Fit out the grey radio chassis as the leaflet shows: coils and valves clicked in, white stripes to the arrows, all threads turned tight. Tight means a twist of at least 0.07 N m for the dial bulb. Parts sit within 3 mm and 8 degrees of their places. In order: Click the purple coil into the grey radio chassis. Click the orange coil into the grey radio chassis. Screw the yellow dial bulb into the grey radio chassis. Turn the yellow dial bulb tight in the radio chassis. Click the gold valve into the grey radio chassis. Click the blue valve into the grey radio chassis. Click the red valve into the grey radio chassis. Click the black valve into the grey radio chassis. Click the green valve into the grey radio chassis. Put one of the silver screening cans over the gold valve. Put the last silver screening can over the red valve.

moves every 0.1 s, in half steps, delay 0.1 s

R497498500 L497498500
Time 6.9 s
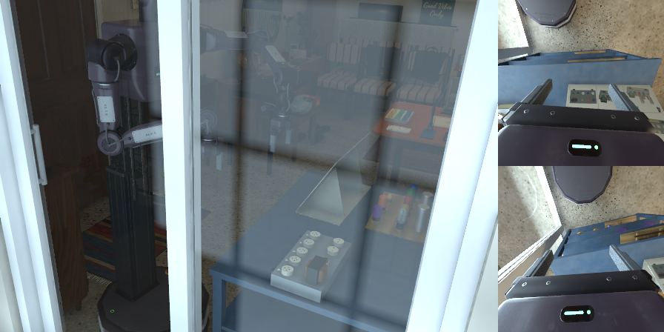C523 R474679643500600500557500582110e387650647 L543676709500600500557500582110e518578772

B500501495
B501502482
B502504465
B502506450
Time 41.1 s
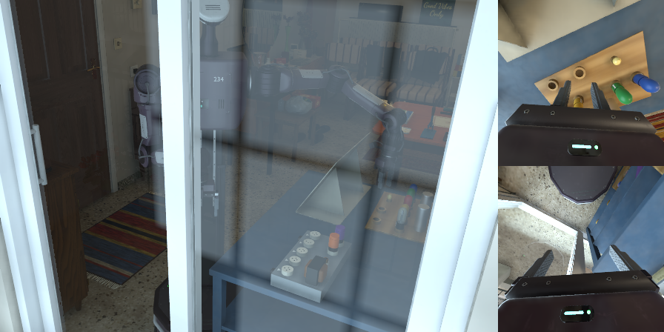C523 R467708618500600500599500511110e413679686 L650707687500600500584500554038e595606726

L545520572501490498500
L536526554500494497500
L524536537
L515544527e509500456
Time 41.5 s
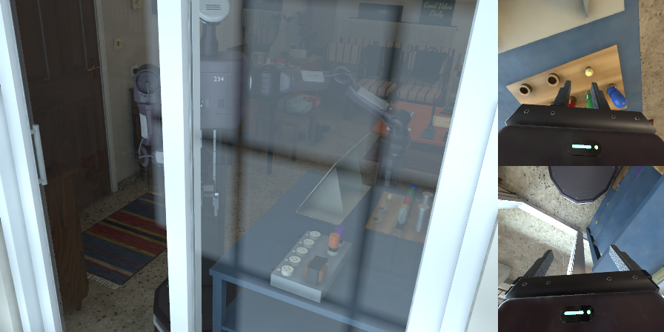C523 R467707618500600500599500512110e413679686 L662711703500600500578500562038e597607720

L506542515e509498459
L495536509e506502467
L494520501
L494506501
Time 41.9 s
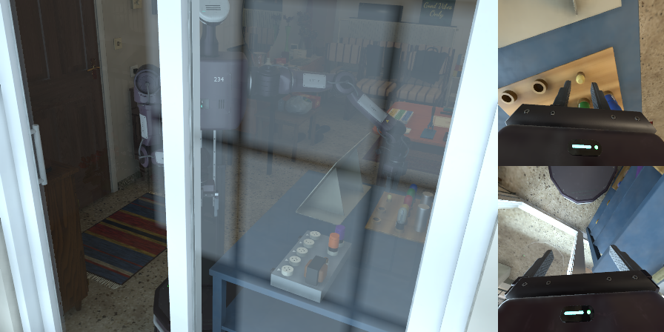C523 R467707618500600500599500511110e413679686 L666722708500600500578500563038e599608712

hold
hold
hold
hold
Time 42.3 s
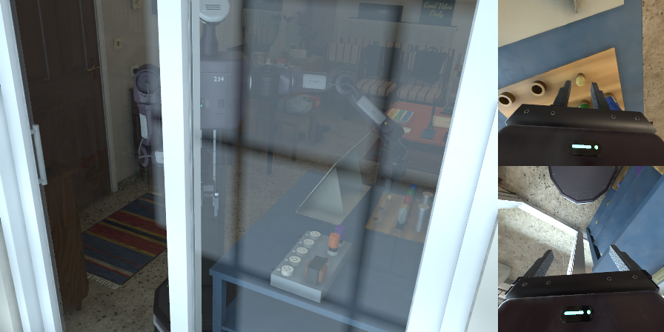C523 R467708618500600500599500512110e413679686 L665723708500600500578500563038e599608711

hold
L494494501
hold
L494494501
hold
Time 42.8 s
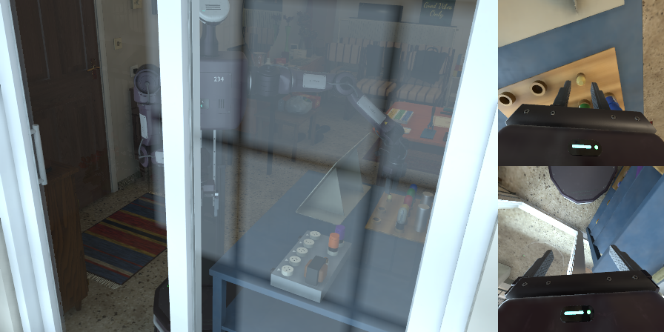C523 R467708618500600500599500512110e413679686 L665723708500600500578500563038e599608711

hold
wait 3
L496502502500508500500
L497510500500514500500
L499518502500514500500
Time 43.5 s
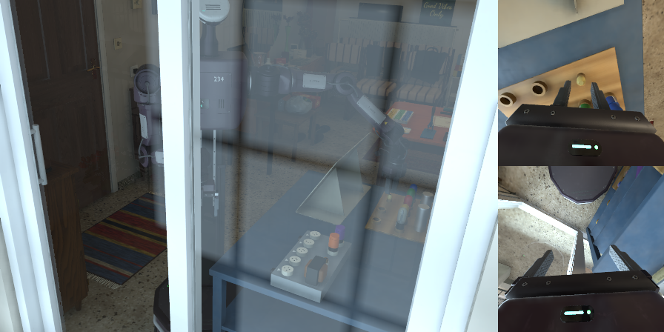C523 R467708618500600500599500512110e413679686 L665723708500600500578500562038e599608711

L499522502501510498500
L499524502501506498500
L494522501498502499500
L490512503
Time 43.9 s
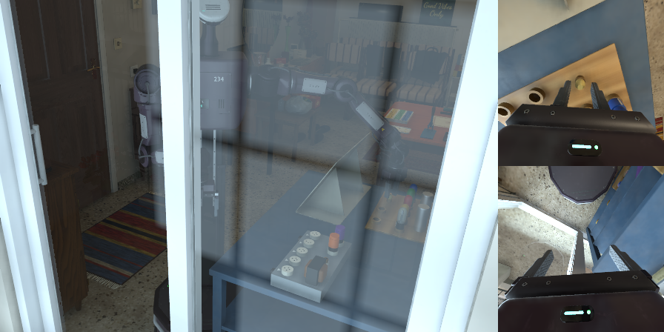C523 R467708618500600500599500512110e413679686 L666729708500600501584499554038e599611705

L494500501
hold
L496496499500500500462
hold
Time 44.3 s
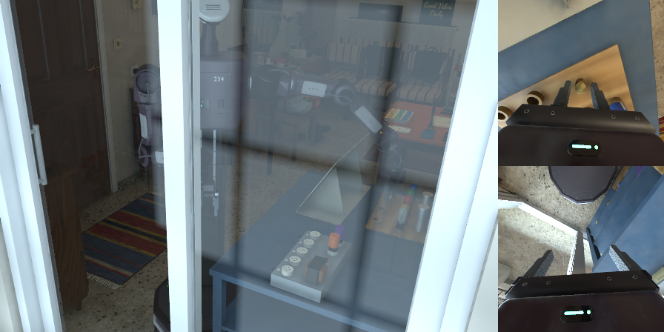C523 R467707618500600500599500512110e413679686 L665731708500600500584500554038e599613704

hold
L496494502
hold
hold
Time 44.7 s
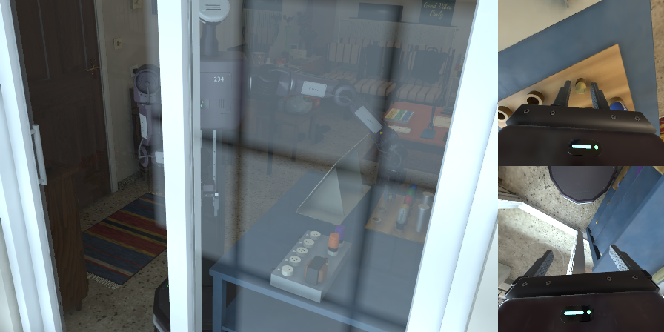C523 R467708618500600500599500512110e413679686 L665731708500600500584500554031e599613704

hold
hold
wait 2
L498476499
L497456500
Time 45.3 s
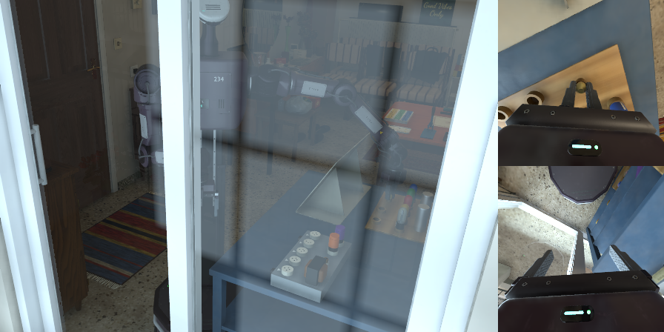C523 R467708618500600500599500512110e413679686 L665731708500600500584500554019e599613704

L491446493
L478444483
L469446465e493474541
L458456444e496472528
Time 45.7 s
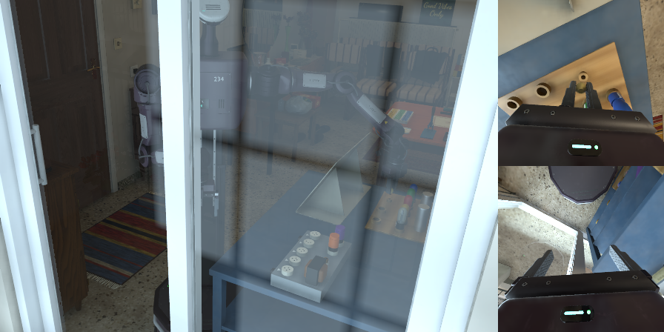C523 R467708618500600500599500511110e413679686 L664721706501600500584499554019e599606714

L449470426e496482518
L443478414500502500500e496492512
L441482410e498500503
L441484410
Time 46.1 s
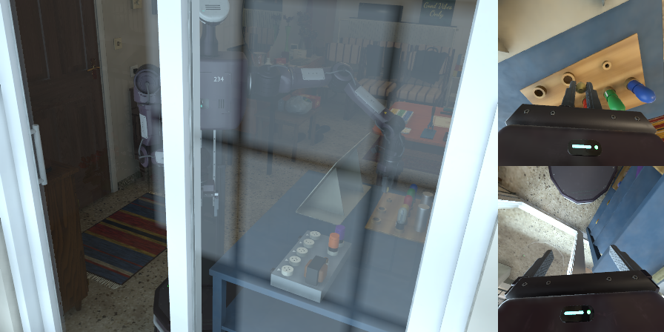C523 R467708618500600500599500512110e413679686 L654714691501600500584499554019e597602720

L441484413
L440482412499502502500
L440482412
L441484413
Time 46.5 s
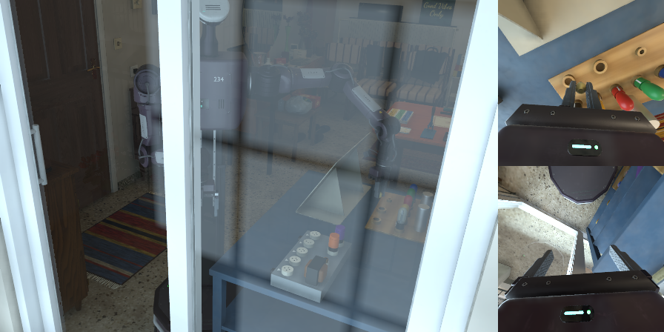C523 R467708618500600500599500512110e413679686 L641711671500600500585500553019e598602719

L443484411500502500500
L441484410
L440484412
L440484414
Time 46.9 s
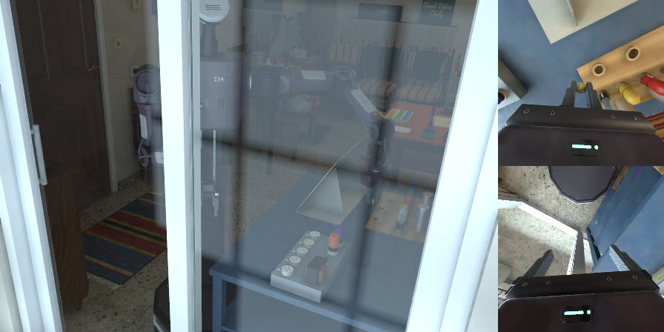C523 R467708618500600500599500512110e413679686 L628707651500600500585500552019e599604711

L441482413500502500500
L441482413
L440482412e499506428
L440484412500502500500
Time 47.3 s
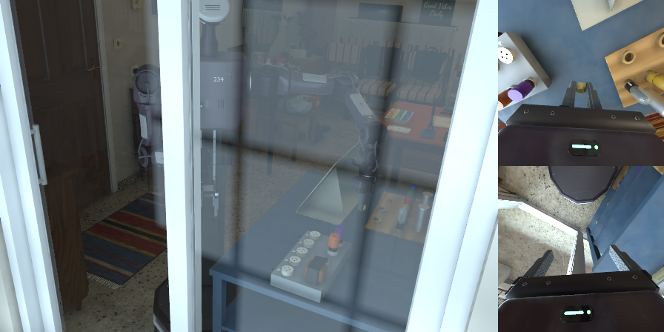C523 R467708618500600500599500512110e413679686 L615704631500600500586500551019e600607698

L441482413
L439484416
L437482415
L436482414
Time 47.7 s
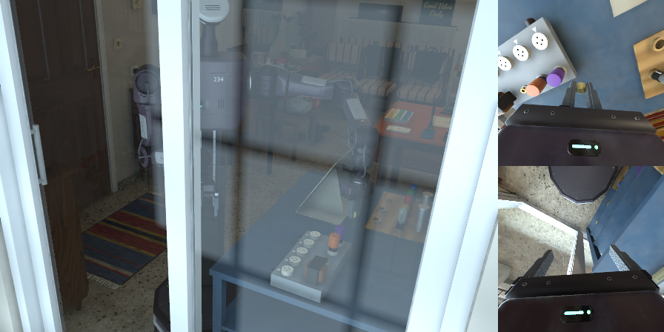C523 R467708618500600500599500512110e413679686 L602701612500600501586500551019e597608681

L435484415500502500500e463492415
L433484417e455472408
L439488419498502499500e450474412
L443500427
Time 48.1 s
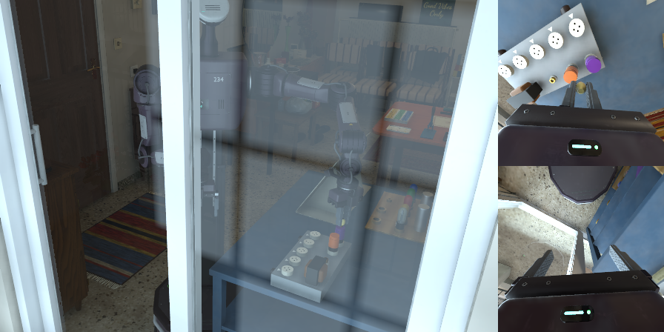C523 R467707618500600500599500512110e413679686 L588698593500600501587500550019e589606662

L450516440
L465530457
L478544473
L484552485
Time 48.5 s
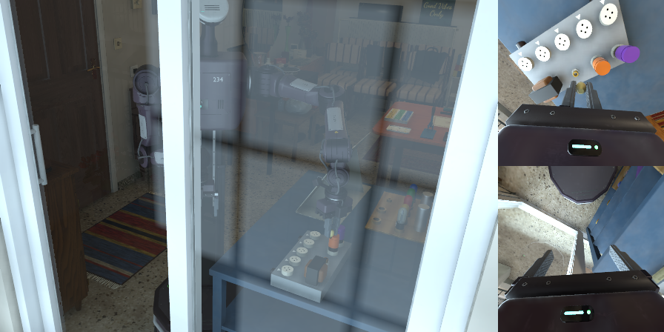C523 R467708618500600500599500511110e413679686 L577701579500600501587499550019e579607648

L488552493
L494544498
L499530502
L498514503
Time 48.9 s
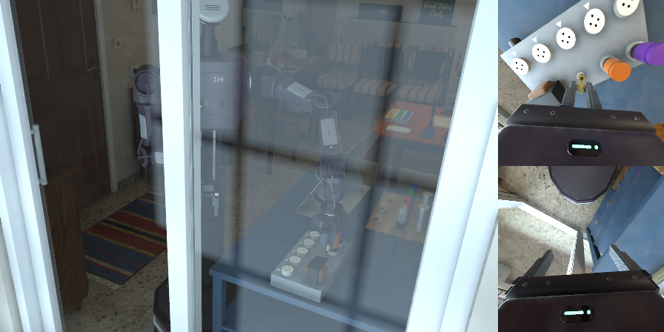C523 R467708618500600500599500512110e413679686 L575711576500600501587500549019e573614644

hold
hold
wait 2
L499498504
L501498506
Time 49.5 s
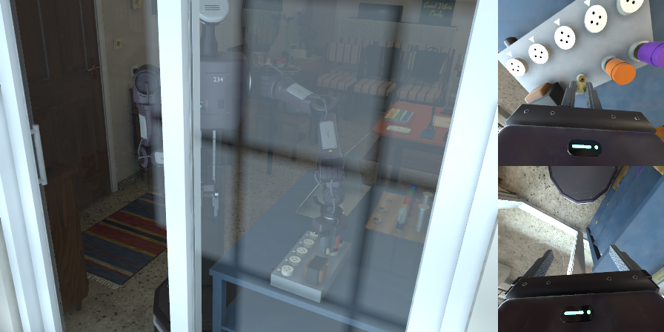C523 R467708618500600500599500512110e413679686 L575715576500600500587500549019e573615644

hold
L498498503
hold
hold
hold
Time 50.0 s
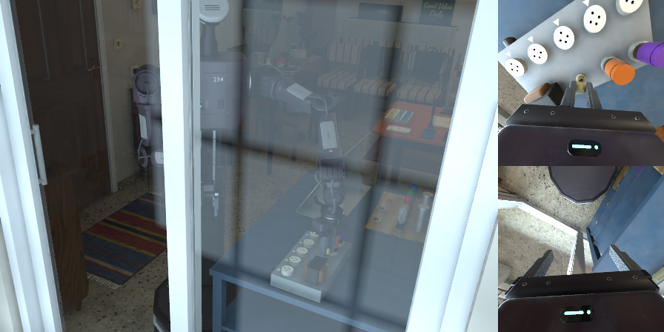C523 R467708618500600500599500512110e413679686 L576715576500600500587500550019e573615644

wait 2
L498500503500474500500
L498504503500448500500
L496506505500438500500
L496506505500442500500e492510497
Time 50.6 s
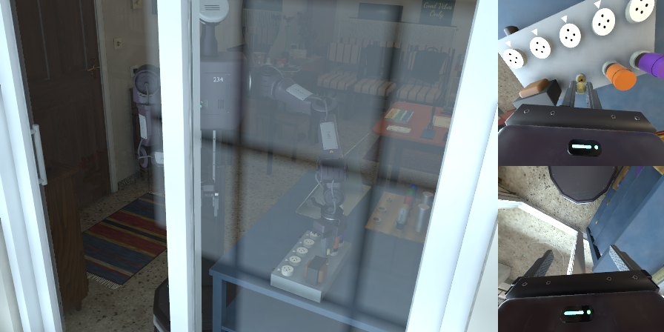C523 R467708618500600500599500512110e413679686 L576715576500600500576500565019e573616644

L499508504500464500500
L499510502
L498512503
L498510503498500499500
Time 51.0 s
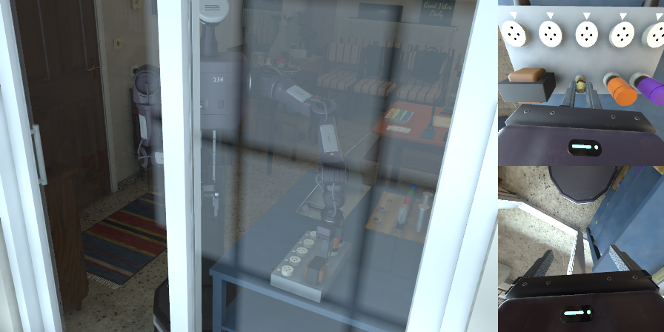C523 R467708618500600500599500512110e413679686 L576718576500600501554500584019e572618644

L498506503
hold
hold
hold
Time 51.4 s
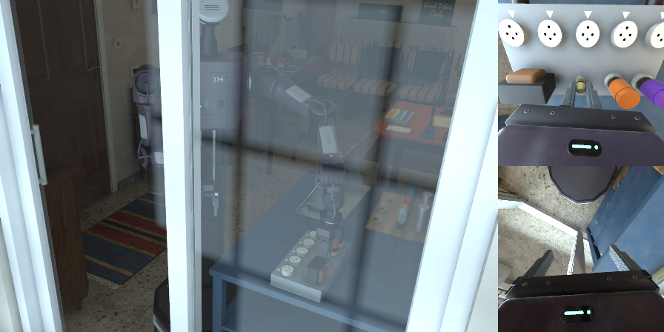C523 R467707618500600500599500512110e413679686 L576719576500600500554500584019e572619644

L498504503500548500500
L498504503500594500500
L498504503500610500500
L498504503500610500500e490482487
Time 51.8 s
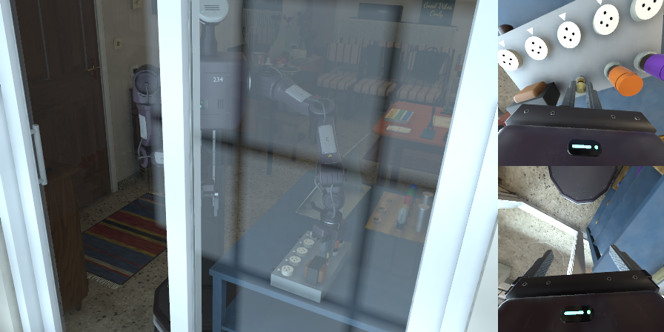C523 R467708618500600500599500512110e413679686 L576719576500600500585500552019e572618644

L498504503500612500500
L498504503500612500500
L498504503500612500500
L499504504500612500500
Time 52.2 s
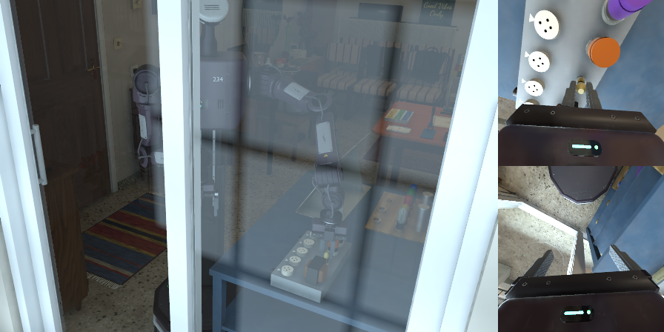C523 R467708618500600500599500512110e413679686 L575719576500600500598500482019e571613642

L499502504500612500500e494498495
L499502504501612498500e494510495
L499502504500612500500
L498502503500610500500e492502494
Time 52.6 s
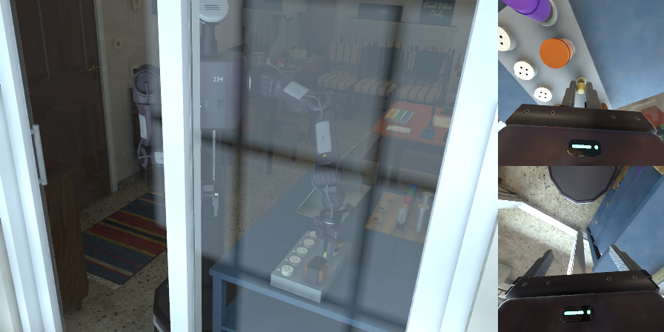C523 R467708618500600500599500512110e413679686 L575719576500600500552500415019e571612642

L498502503501610498500e489508494
L498502503500612500500
L498502503500612500500e494506495
L499502504498612499500e497512498
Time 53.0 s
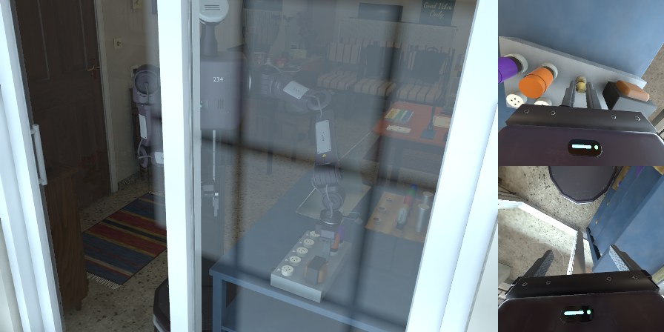C523 R467707618500600500599500512110e413679686 L575719576499600500462500407019e571611642

Re502500497 L499502504500612500500e495508496
L498502503500610500500e492506494
L498502503498610499500e497506495
L498502503500612500500e492506494
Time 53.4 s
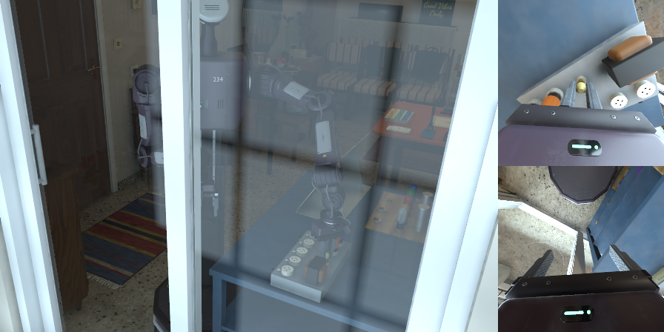C523 R467708618500600500599500511110e413679686 L575719576499600500406499466019e571611642

L498502503500612500500e492506494
L498502503498610499500e497506498
L498502503498610499500
L498502503500610500500e491502495
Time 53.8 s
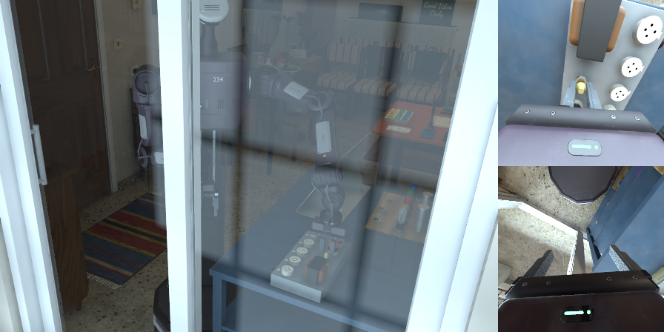C523 R467707618500600500599500512110e413679686 L575719576500600500412500547019e571611642

L498502503500612500500e492506494
L498500503500604500500
L498500503500564500500
L498500503500522500500
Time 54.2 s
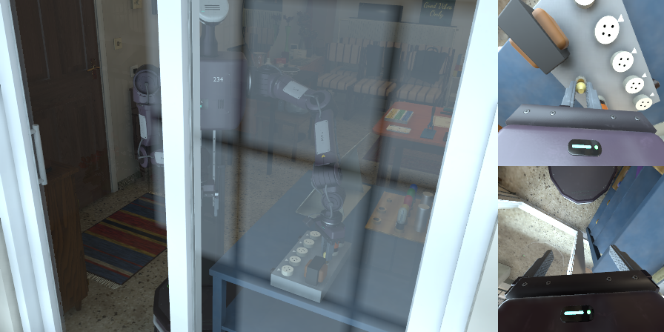C523 R467708618500600500599500512110e413679686 L576719576500600500470499595019e570610641

hold
hold
L498500503500500500511
hold
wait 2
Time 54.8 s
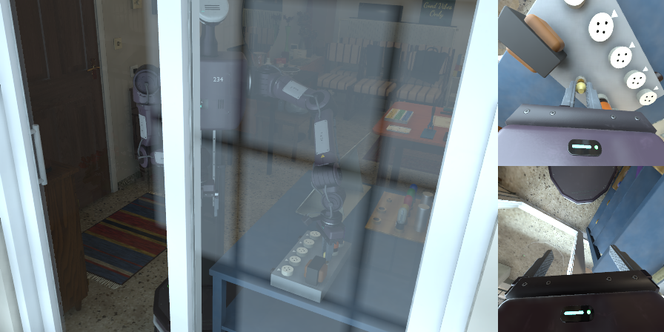C523 R467708618500600500599500512110e413679686 L576719576500600501475499597019e569610641

hold
hold
L498496503498492499500
L498496503498452499500
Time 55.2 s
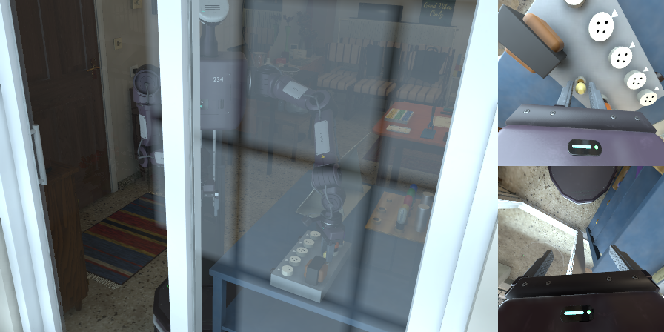C523 R467708618500600500599500512110e413679686 L576720576500600501474499597030e570610641

L498498503500412500500
L498500503500394500500
L498498503500390500500
L498498503500390500500
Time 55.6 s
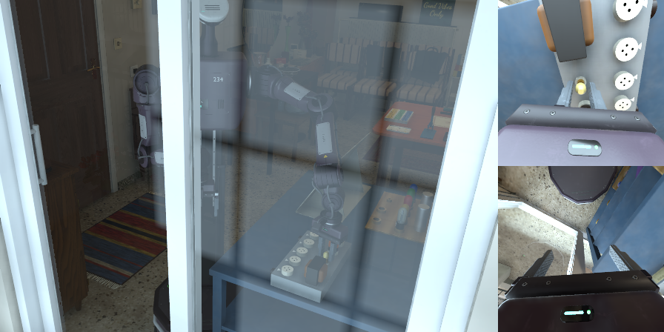C523 R467708618500600500599500512110e413679686 L575720576500600500427500568030e571613642

L498498503500392500500
L498498503500392500500
L500496503500390500500
L498498503501390498500
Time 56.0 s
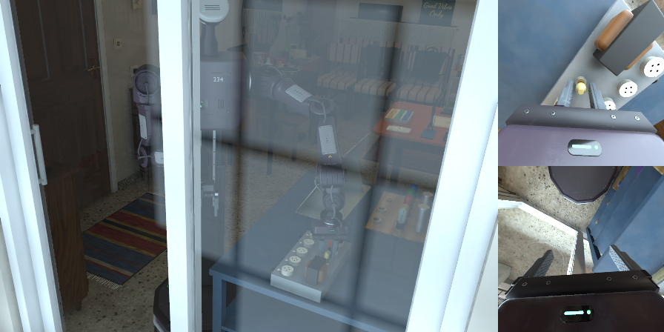C523 R467708618500600500599500512110e413679686 L576720576499600500402499481030e572617644

L498498503501392498500
L496498502500390500500
L498498503498390499500
L498498503498390499500
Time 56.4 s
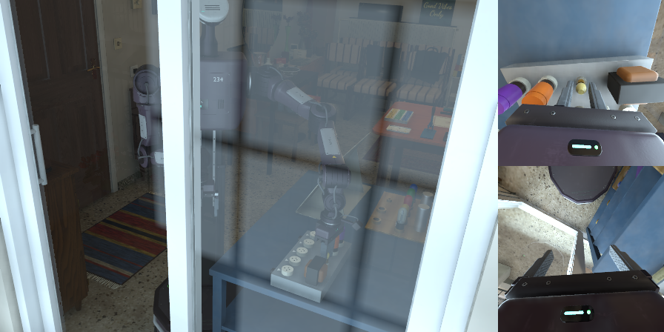C523 R467708618500600500599500512110e413679686 L576720576499600500440500420030e572622645

L498496503500392500500
L498498503500392500500
L495498503500392500500
L498498503500390500500
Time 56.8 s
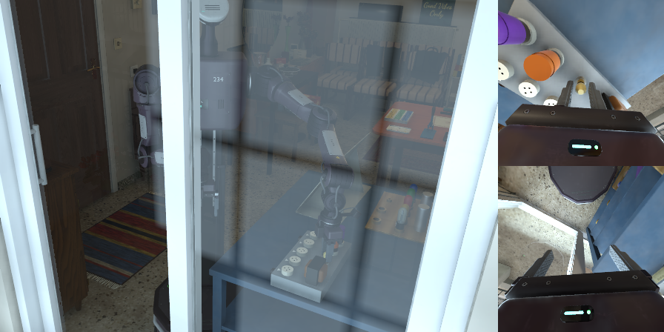C523 R467708618500600500599500512110e413679686 L576720576500600500529500404030e572625646

L498496503500390500500
L498498503500390500500
L498498503500390500500
L498498503500392500500
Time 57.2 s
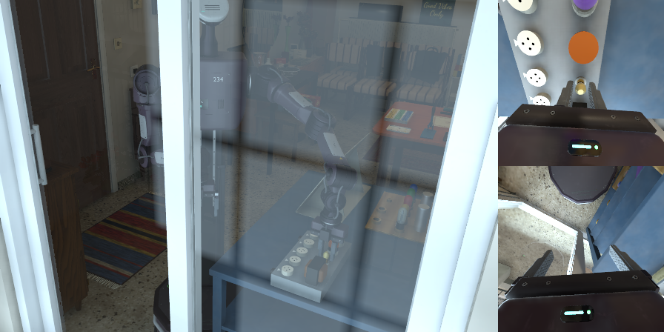C523 R467708618500600500599500512110e413679686 L576720576500600500586500449030e571629647

L496498505500392500500
L498496503500390500500e491504493
L498496503500390500500
L498496503500390500500
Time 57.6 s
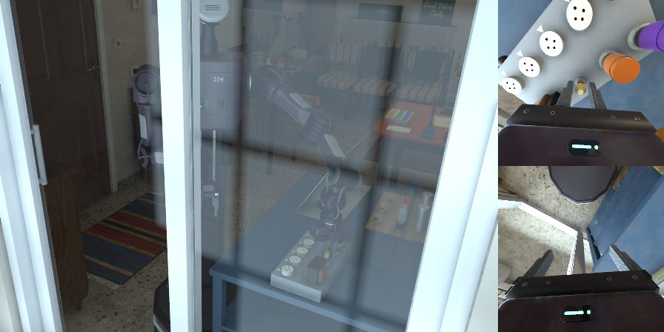C523 R467708618500600500599500512110e413679686 L576720576500600500592500539030e570631647

L496498505500398500500
L496498502500438500500
L498498503500478500500
hold
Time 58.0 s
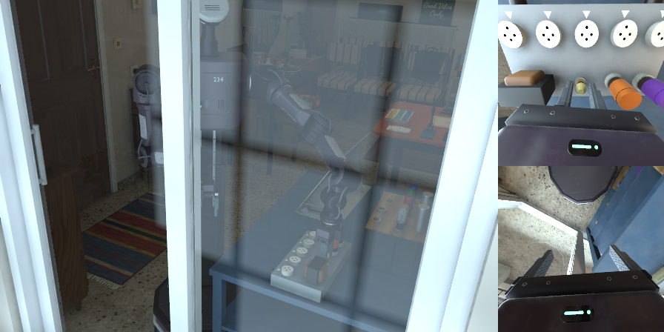C523 R467708618500600500599500512110e413679686 L575720576500600501555499584030e569633647

L498498503500500500484
L498498503
hold
hold
